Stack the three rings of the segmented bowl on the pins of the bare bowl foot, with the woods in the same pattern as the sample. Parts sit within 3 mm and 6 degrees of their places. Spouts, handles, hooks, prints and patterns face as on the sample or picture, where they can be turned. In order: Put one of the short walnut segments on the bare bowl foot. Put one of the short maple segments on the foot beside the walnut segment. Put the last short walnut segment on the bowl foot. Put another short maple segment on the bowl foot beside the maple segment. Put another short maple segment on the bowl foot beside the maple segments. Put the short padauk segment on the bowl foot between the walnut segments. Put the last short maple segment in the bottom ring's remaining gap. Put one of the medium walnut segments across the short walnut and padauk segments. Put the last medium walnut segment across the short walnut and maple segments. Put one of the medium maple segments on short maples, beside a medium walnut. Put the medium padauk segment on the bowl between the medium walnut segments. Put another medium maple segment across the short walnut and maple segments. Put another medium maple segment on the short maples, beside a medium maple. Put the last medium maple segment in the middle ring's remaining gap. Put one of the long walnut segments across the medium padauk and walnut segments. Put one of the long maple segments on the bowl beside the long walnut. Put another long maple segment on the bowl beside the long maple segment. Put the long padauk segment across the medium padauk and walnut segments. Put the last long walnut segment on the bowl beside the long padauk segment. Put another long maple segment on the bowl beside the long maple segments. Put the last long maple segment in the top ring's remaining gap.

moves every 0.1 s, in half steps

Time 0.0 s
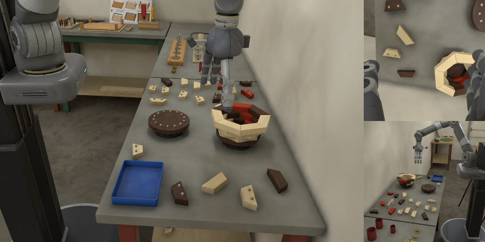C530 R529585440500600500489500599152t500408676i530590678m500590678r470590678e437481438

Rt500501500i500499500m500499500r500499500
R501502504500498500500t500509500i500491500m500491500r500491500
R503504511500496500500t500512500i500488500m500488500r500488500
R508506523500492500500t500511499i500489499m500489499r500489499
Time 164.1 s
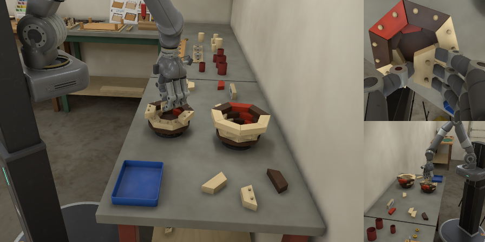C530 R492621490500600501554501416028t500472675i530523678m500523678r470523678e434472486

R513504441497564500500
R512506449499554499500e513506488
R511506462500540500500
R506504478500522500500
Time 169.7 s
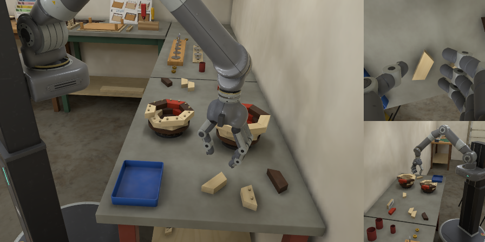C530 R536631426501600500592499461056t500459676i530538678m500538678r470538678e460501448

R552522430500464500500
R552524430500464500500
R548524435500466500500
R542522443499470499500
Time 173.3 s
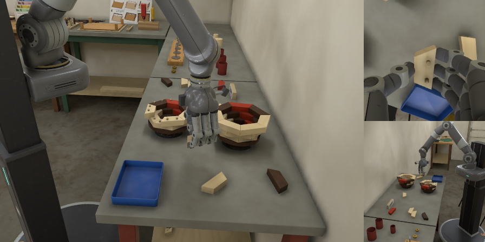C530 R513627446501600500536500407028t500473675i530524678m500524677r470524678e451485465

R432480576501562501500e459456553
R430482575501562501500e456460556
R430484578500562503500e455464557
R430484578500562503500
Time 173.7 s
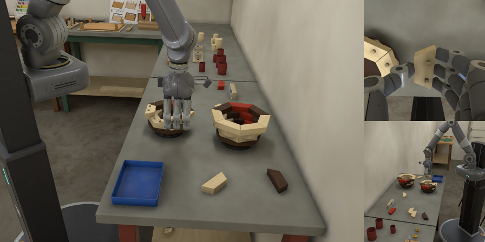C530 R498623463500600500488500401028t500473675i530524678m500524677r470524678e441476477

R432486576501562501500
R430490575501562501500
R435498571500558500500
R443504562500550500500
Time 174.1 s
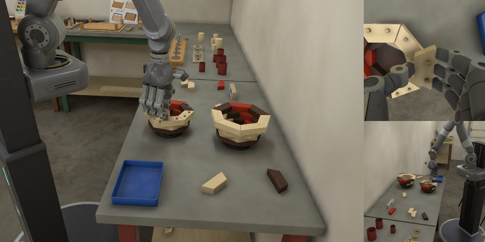C530 R483622480501600500445500416028t500473675i530524678m500524677r470524678e430470487

R461506543500536503500
R480506522500520503500
R493504510501508501500
hold
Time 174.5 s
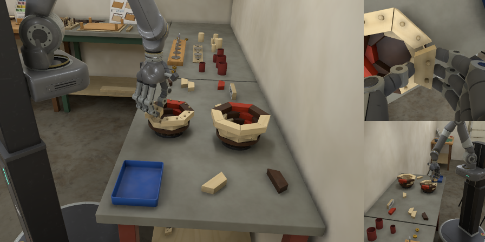C530 R478623484500600500434500425028t500473675i530524678m500524677r470524678e428469491

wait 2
R500500500
hold
R499508499497500503500
R497516497496500504500
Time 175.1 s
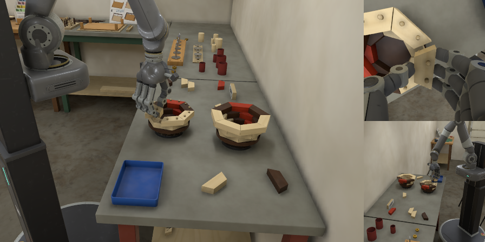C530 R478623484499600499435499424028t500473675i530524678m500524677r470524678e429470491

R500520500
R501520501
R503518503
R504512504
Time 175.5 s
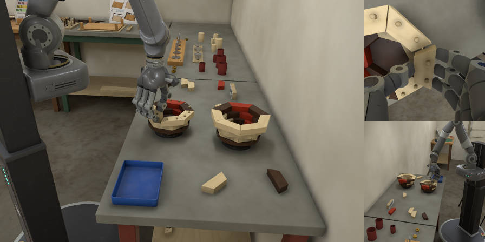C530 R478628484498600498435497424028t500473675i530524678m500524677r470524678e433472493

R504510504
R501508501
R500508500
R500512500
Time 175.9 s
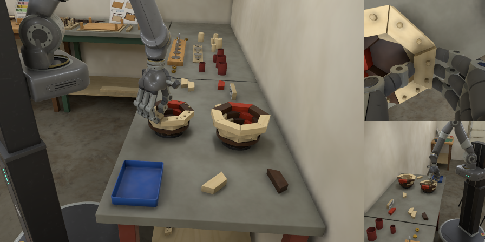C530 R479630485498600498435497424028t500473675i530524678m500524677r470524678e436473493

R500514500
R499514499
R499514499
R500514500
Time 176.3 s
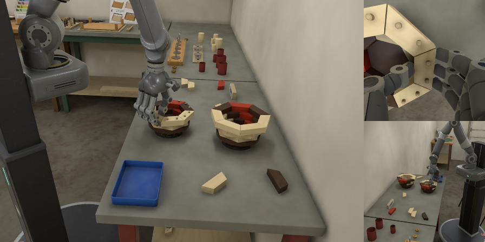C530 R479632485498600498435498424028t500473675i530524677m500524677r470524678e438474493

R500512500
R499512499
R499508499
R499502499
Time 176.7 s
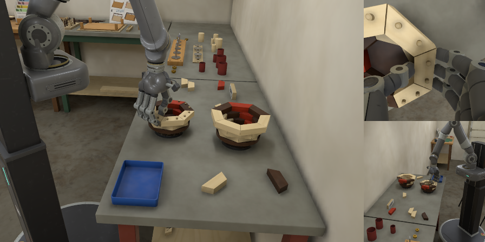C530 R479632485498600498435498424028t500473675i530524677m500524677r470524677e438474493

R499502499
R499502499
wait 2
Rt500513496i500493498m500493498r500493498
R499500499t500499500i500499500m500499500r500499500
R499498499t500499500i500501500m500501500r500501500
R500496500t500498500i500503500m500503500r500503500
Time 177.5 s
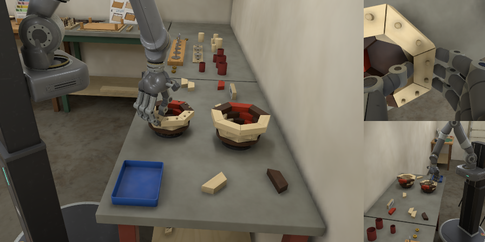C530 R479632485498600498435497424032t500470675i530525678m500525678r470525678e437474493

R501490499t500498500i500504500m500504500r500504500
R507482496t500493500i500509500m500509500r500509500
R523470486500504500500t500487500i500511500m500511500r500511500
R542464474500508500500t500490500e490492484
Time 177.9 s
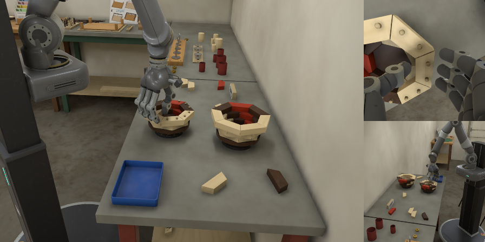C530 R482627483498600498433497426049t500462676i530535678m500535678r470535678e435473493

R563468462501514499500t500495500r500506500
R576474452501516499500
R583482448501518499500m500501500
R583488448501518499500
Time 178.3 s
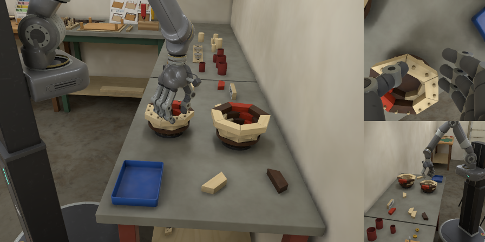C530 R499621472499600500424499435055t500460675i530538678m500538678r470538678e439475489

R585490447501518499500
R585490447500518497500
R586492448500518497500e546532478
R586494448500518497500
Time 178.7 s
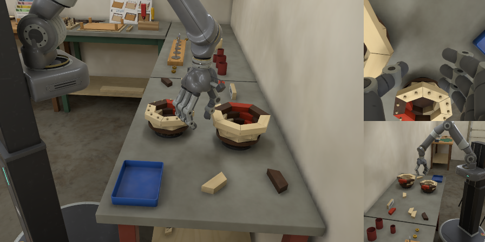C530 R519619460499600500416500446055t500460675i530538678m500538678r470538678e450482486

R586496445502518496500
R585500447502518496500
R583506448500518497500
R583512448500518497500
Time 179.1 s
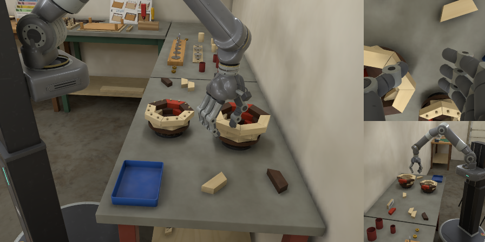C530 R538620449501600501409501459055t500460675i530538678m500538678r470538678e462492481

R582522449500516497500
R580532451499516496500
R579538452500516494500
R576540452500516494500e545582460
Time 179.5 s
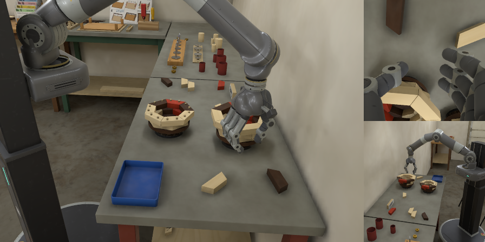C530 R556627438502600501404503471055t500460675i530538678m500538678r470538678e474509475

R575540451499516496500
R575540454500516497500
R567536460500514497500
R559532463499512496500
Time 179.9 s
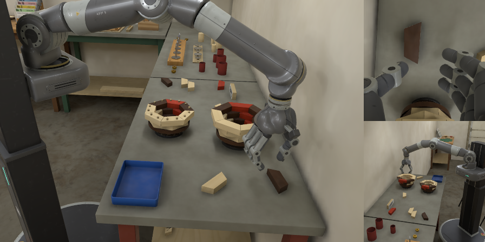C530 R571636428503600501402503482055t500460675i530538678m500538678r470538678e483532466

R546522473500510494500
R530516482
R517508489500504497500
hold
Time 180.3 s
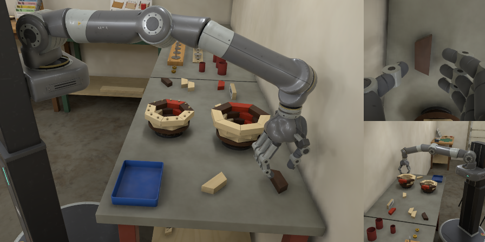C530 R577639425505600501401505487055t500460675i530538678m500538678r470538678e484548460

hold
hold
R502514496t500504500i500496500m500496500r500495500
R503530492
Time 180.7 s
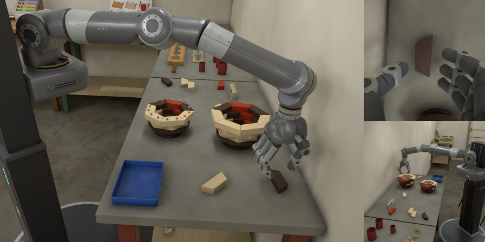C530 R577641424505600501401505487052t500461676i530537678m500537678r470537678e484549460

R502542493t500504500i500496500m500496500
R503540497t500504500i500496500m500496500r500496500
R501532501t500504500i500496500m500496500r500496500
R500522500t500504500i500496500m500496500r500496500
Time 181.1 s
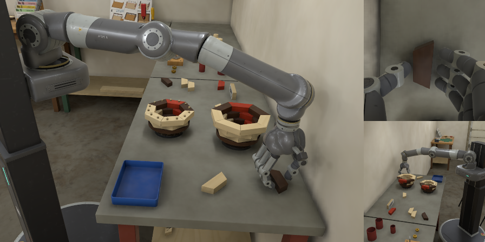C530 R578649423505600501401505487043t500465676i530532678m500532678r470531678e484558458

R500512500t500504500i500496500m500496500r500496500
Rt500504500i500496500m500496500r500496500
R500498500t500504500i500496500m500496500r500496500
Rt500504500i500496500m500496500r500496500
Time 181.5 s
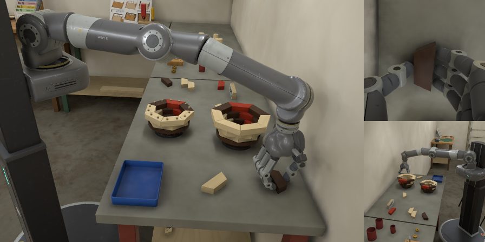C530 R578650423505600501401505487034t500469675i530527678m500527678r470527678e484559457

R500498500t500504500i500496500m500496500r500496500
R500496500500498500500t500501500i500496500m500496500r500496500
R500488500i500501500m500501500r500501500
R497476503500498500500t500510497i500496499m500496499r500496499
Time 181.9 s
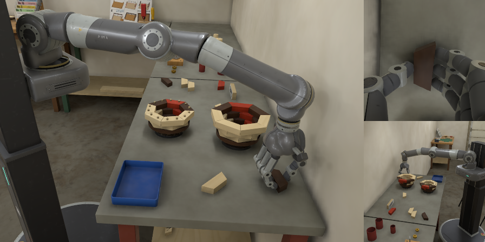C530 R578648423505600501401505486032t500470676i530526678m500526678r470525678e484558458

R491454511500488500500t500521493i500491497m500491497r500491497
R484434521500476500500t500527489i500486495m500486495r500486495
R472428535500458500500i500486495m500486495r500485495
R461432549499442501500t500525490i500485495m500485495r500484495
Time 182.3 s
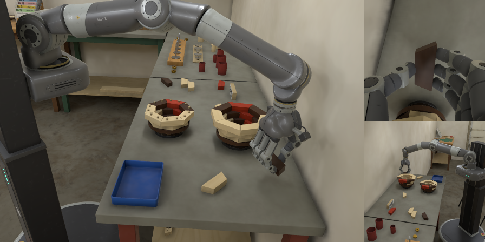C530 R573634429505600502408506461028t500474675i530525678m500525678r470525678e484538463

R453434558499432501500
R451436561499428501500
R451440561501426501500r500485495e460408516
R451446561500426503500e459420509
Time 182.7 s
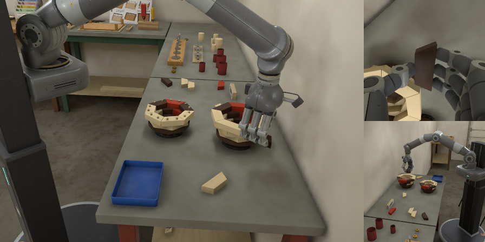C530 R562621443504600504443506418028t500474675i530525678m500525678r470525678e476514470

R452462560500426503500
R453478561500426503500
R453490561500426503500
R452498560501426501500
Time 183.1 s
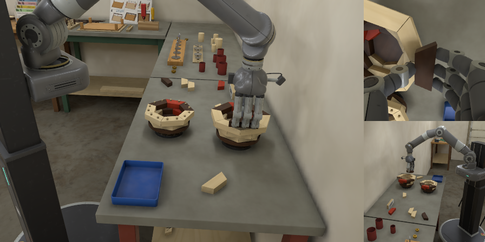C530 R552616457501600505497505400028t500474675i530525678m500525678r470525678e468500472

R451502561501426501500
R452500560501428501500
R453500561500428503500
R453500561499426501500
